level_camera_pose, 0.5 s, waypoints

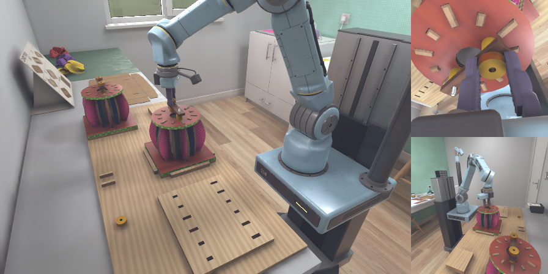R -114 329 750, 0 100 0, 14 0 99, 24. Base. Camera 540, 0 53 85, 100 0 0
R472582437500600500514500599024 B500500500

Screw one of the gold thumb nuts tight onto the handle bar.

R469582439500600500589500545018
